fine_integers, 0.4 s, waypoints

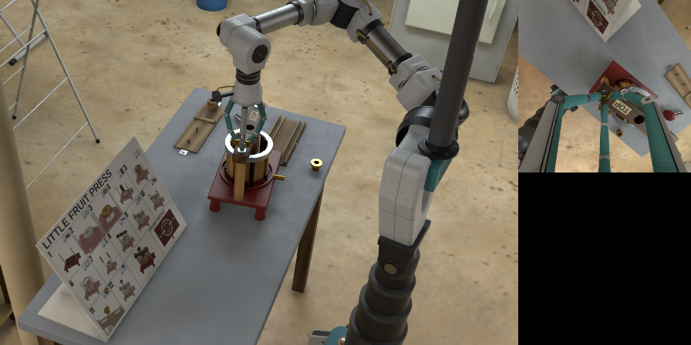R 471 11 252, 1 0 -100, 44 -90 0, 13, tips 0 -13 199, 12 6 199, -11 6 199. Base. Camera -194 1241 1378, 33 -67 -66, -87 -50 7
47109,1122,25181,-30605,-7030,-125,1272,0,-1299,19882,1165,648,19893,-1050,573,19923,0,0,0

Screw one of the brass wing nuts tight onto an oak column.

47078,1248,24656,-30597,-7037,-118,35,0,-94,19456,-322,-505,19203,334,-325,19330,-1,-11,2
